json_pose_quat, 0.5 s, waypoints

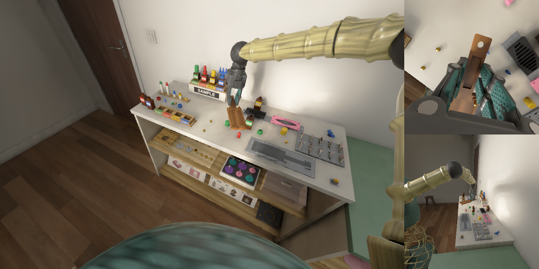R 846 -30 145, 2 0 -100, 18 -98 0, 27. Base. Head 10 45. Camera 131 13 593, 69 12 -71, 17 -99 0
{"arm": {"position": [0.846, -0.030, 0.145], "rotation": [0.001, -0.996, -0.090, -0.011], "gripper": 0.027}, "base": [0.000, 0.000, 0.000], "head": [0.168, 0.791]}

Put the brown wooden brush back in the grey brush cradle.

{"arm": {"position": [0.756, -0.120, 0.135], "rotation": [0.003, -0.956, 0.295, -0.007], "gripper": 0.019}}
